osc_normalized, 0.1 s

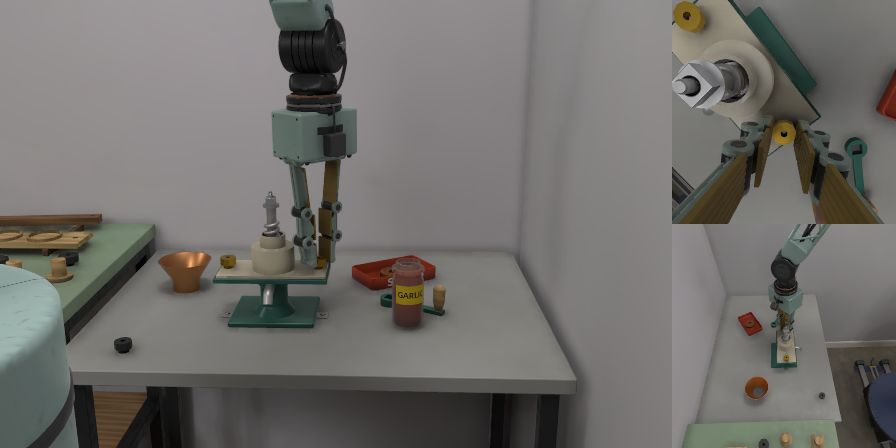R 389 -738 122, 0 0 -100, -2 -100 0, 26. Base. Camera -550 45 512, 72 -64 -27, -66 -75 -1

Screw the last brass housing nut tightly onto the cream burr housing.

[0.000, -0.001, 0.006, 0.000, 0.000, 0.000, 0.55, 0.000, 0.000, 0.000]
